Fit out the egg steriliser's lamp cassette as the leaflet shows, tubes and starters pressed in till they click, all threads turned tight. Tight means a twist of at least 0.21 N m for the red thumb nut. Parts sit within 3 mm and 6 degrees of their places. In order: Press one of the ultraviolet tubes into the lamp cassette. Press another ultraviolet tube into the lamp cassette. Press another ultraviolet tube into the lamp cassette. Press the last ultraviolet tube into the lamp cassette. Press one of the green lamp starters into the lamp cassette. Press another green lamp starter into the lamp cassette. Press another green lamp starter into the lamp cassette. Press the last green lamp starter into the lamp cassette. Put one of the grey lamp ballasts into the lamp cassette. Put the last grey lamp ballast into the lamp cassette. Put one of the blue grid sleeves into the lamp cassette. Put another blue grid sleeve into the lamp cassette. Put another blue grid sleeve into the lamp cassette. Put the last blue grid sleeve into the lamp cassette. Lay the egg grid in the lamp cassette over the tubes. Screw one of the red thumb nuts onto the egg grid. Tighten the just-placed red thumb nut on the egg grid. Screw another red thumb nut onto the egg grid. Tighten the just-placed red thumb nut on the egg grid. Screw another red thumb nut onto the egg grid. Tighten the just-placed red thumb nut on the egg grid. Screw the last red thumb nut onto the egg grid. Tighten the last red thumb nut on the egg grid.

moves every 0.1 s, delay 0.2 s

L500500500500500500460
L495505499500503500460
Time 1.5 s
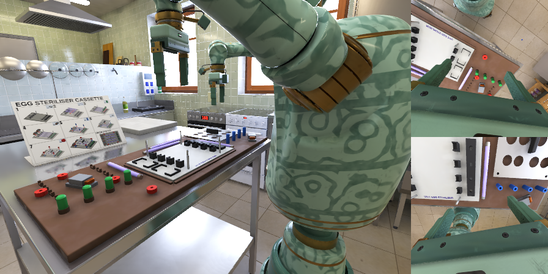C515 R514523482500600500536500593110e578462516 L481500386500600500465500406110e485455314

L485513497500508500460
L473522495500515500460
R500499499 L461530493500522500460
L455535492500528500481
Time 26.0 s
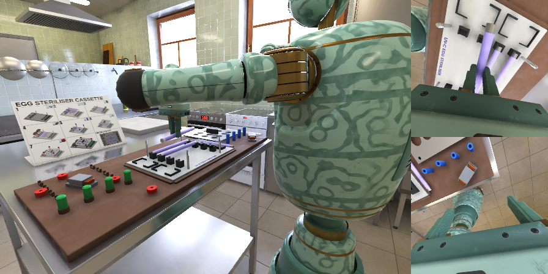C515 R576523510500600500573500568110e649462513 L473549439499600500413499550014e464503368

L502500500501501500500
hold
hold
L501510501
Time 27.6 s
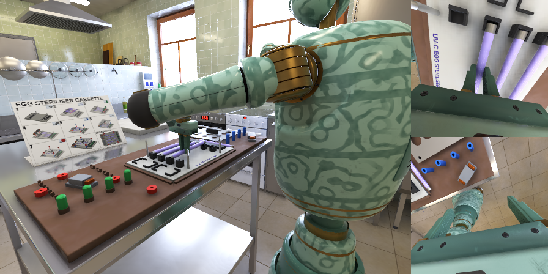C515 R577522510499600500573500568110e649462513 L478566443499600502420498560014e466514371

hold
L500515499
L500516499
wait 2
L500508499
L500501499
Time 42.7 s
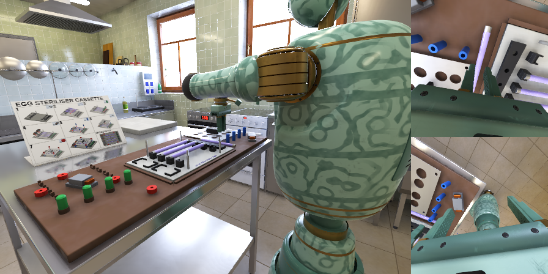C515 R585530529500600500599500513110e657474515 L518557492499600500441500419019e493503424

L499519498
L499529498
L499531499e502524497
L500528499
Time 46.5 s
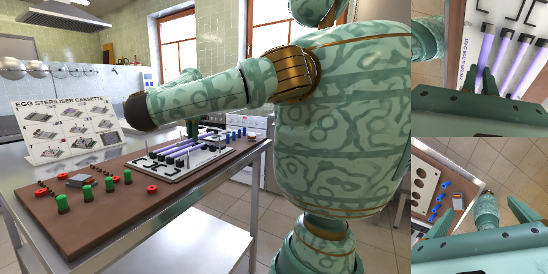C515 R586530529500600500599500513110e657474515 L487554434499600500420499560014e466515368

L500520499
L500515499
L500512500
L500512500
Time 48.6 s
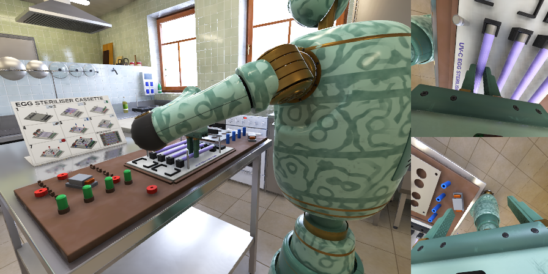C515 R586530529500600500599500513110e657474515 L487567434499600501420499560032e469526366

R500500500 L499486498
L496477495
L486475487
L475478477
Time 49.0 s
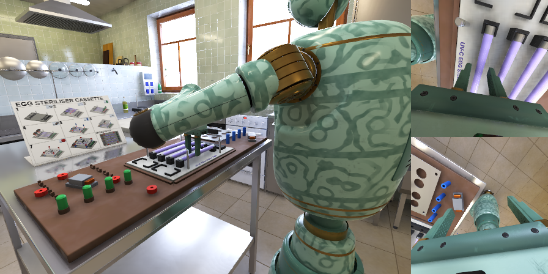C515 R585530529500600500599500513110e657474515 L487564434500600501420499560033e468523366

L463483467
L457487461
L454491457
L453494457e507490456
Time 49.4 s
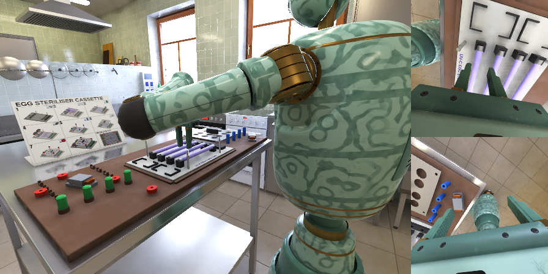C515 R585530529500600500599500513110e657474515 L478555425500600501420499560033e466516355

L452497457e509491460
L452498457
L452499457
L453500457
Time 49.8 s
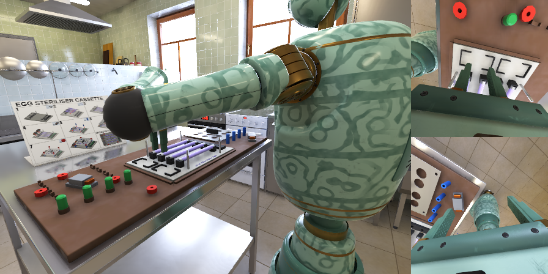C515 R585530529500600500599500513110e657474515 L459552407500600501420500560033e470511336

L453501457
L453501457
L452502457
L452503457
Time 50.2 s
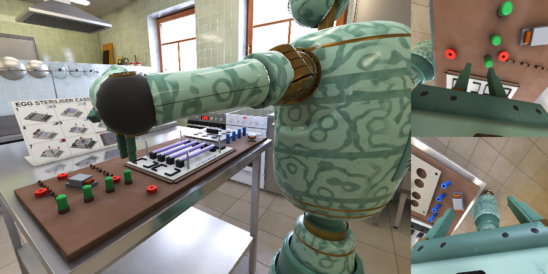C515 R585530529500600500599500513110e657474515 L440552388501600501420500560033e474506325

L454505459
L457505461
L466504469
L476503479
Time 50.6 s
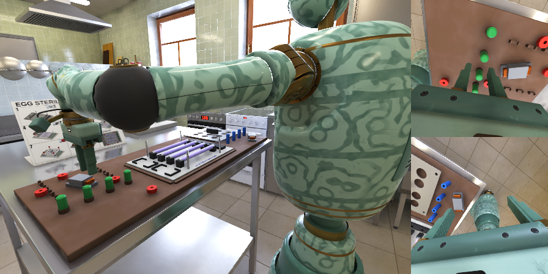C515 R585530529500600500599500513110e657474515 L419553367501600501420500560033e475504323

L488501490
hold
L500500501
hold
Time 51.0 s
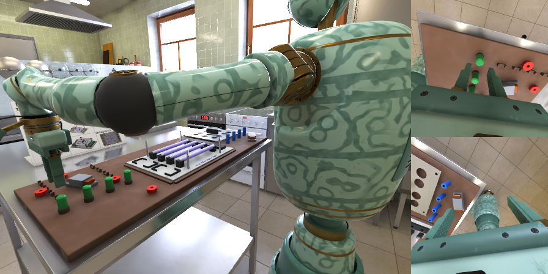C515 R585530529500600500599500513110e657474515 L411554359501600501420500560033e474506325

L500501501500499501507
L501508501
L501516500
L501523500
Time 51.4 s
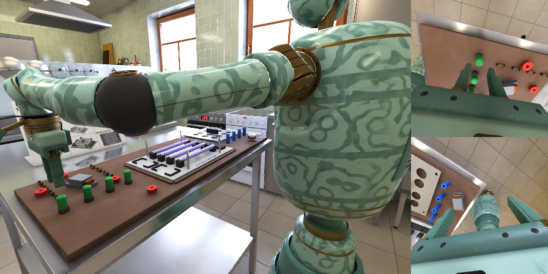C515 R585530529500600500599500513110e657474515 L411555359500600501420499559038e474506325

L501527500
L501524501
L500517500
L500509499
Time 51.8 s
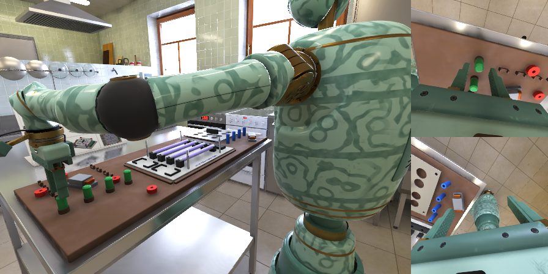C515 R585530529500600500599500513110e657474515 L411563360500600501419499559040e475508324

hold
hold
hold
L500499500500500500460
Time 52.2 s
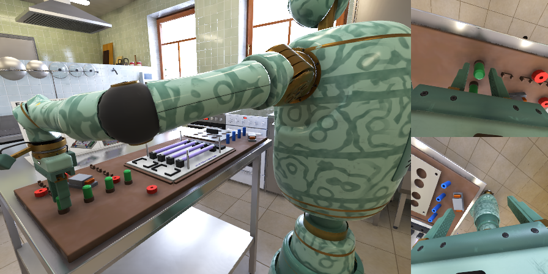C515 R585530529500600501599500513110e657474515 L411568360499600501419499559040e475509325

hold
hold
hold
L501493501
L502481502
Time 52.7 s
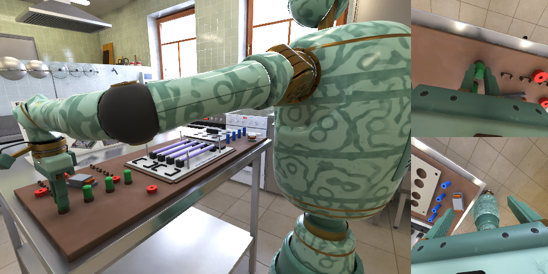C515 R585530529500600500599500513110e657474515 L411568360499600501419499559019e475509325

L505471507
L509468514
L515470524
L521473534
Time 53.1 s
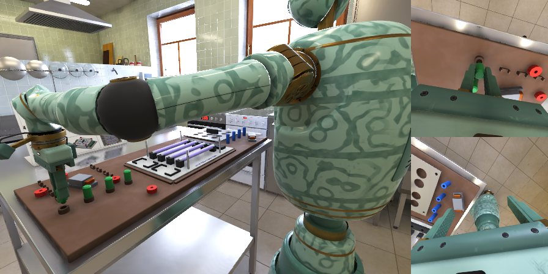C515 R585530529500600501599500513110e657474515 L412562361499600501419499559019e475507324

L526477543
L530482549
L532487552
L533490553
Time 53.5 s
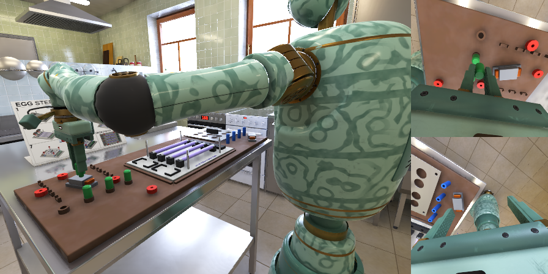C515 R585530529500600501599500513110e657474515 L419550374499600501419499559019e473506327

L533493553
L533495554
L533497554
L533498554
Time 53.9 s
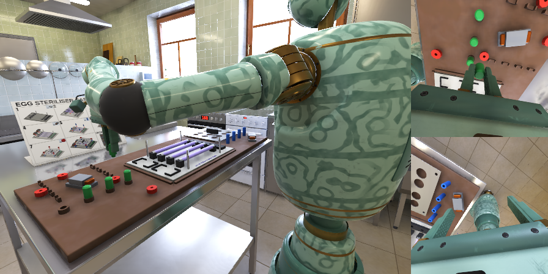C515 R585530529500600501599500513110e657474516 L431546397499600500419499559019e469509337

L534499554
L534500554
L533501553
L533501553
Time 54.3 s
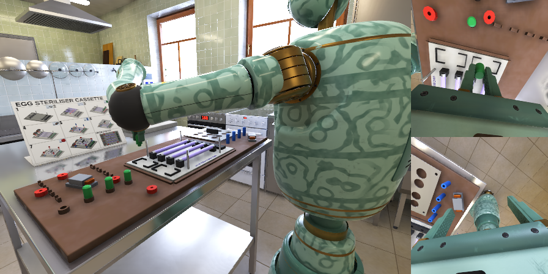C515 R585530529500600501599500513110e657474515 L446545423499600500419499559019e465511359

L533502553
L533503553e511504552
L533504554e516505553
L534506554e520504553
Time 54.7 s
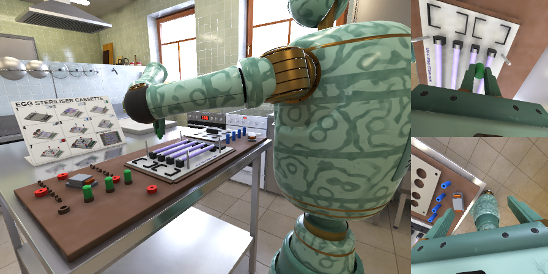C515 R585530529500600501599500513110e657474516 L457546443500600500419500559019e465510374

L533506553e523503551
L533507553
L532507552
L531508550
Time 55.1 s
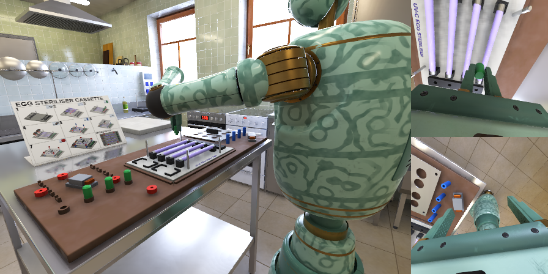C515 R585530529500600501599500513110e657474516 L471549469500600500419500559019e475512402

L527508543
L520506533501501501500
L512503520
hold
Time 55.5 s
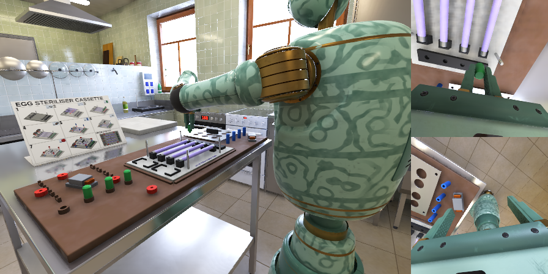C515 R585530529500600501599500513110e657474515 L481552487500600500419500559019e486511416

L500501501
hold
hold
L500512500
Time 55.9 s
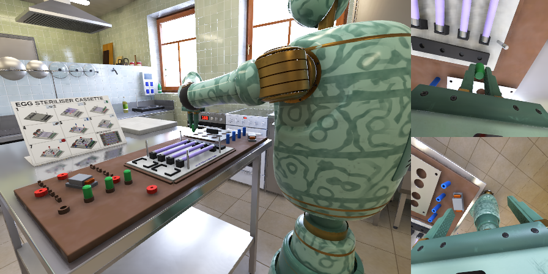C515 R585530529500600501599500513110e657474515 L484552492499600501420499560019e491510421

L499523500
L500525499
L500520499
L500515499
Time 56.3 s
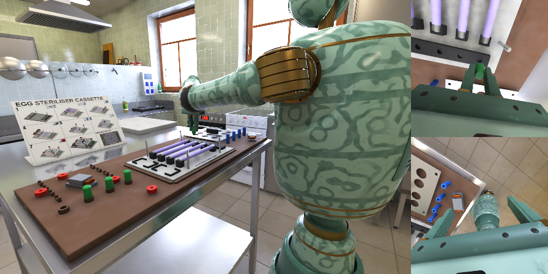C515 R585530529500600500599500513110e657474515 L484559493499600500420499560019e492514421

L500513500
L500512500
L500512500
hold
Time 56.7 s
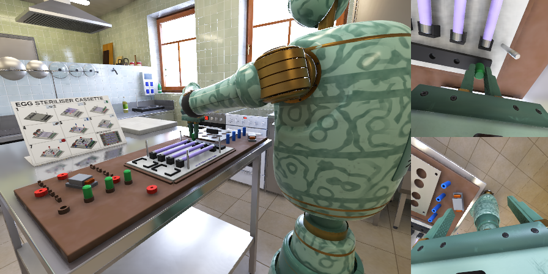C515 R585530529500600500599500513110e657474515 L484565493499600500420499560019e492516421

L500510500
hold
hold
L500505500
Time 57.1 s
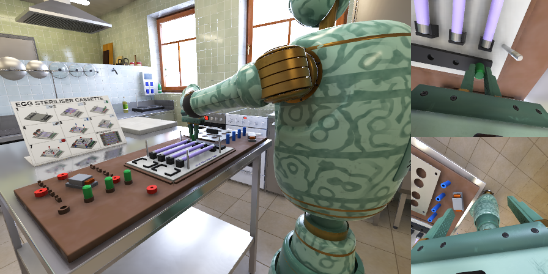C515 R586530529500600501599500513110e657474515 L484566493499600501420499560019e493517421

L500501500
L500499500
L500498500
L500497500
hold
